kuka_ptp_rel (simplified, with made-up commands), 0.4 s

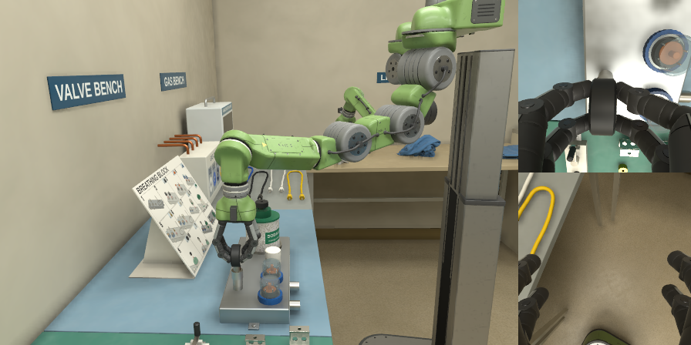R joints 61 -25 76 67 35 -108 124, 327 -620 1056, 24 -41 -88, -86 -50 0, 119, tips 19 -68 146, 18 67 147, -18 67 147, -18 -67 146. L joints 38 33 35 31 42 -120 11, 541 549 982, 3 1 -100, -99 -15 -3, 14, tips 18 14 143, 18 -16 145, -18 -16 145, -18 14 144. Torso joints 809. Base. Camera 286 1389 1407, 22 -94 -25, -98 -22 -3

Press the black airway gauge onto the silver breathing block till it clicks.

R: PTP_REL {A1 -0.03, A2 -0.07, A3 0.01, A4 0.07, A5 -0.03, A6 0.01, A7 0.02}
L: PTP_REL {A1 0.03, A2 0.04, A3 0.10, A4 -0.07, A5 0.09, A6 -0.14, A7 0.05}
L: GRIP(15.3)
L: SET_thumb({thumb_x 0.2, thumb_y 40.7, thumb_z 29.1})
L: SET_index({index_x 0.0, index_y -57.0, index_z 50.5})
L: SET_middle({middle_x 0.0, middle_y -56.1, middle_z 50.7})
L: SET_ring({ring_x 0.0, ring_y 53.8, ring_z 48.1})
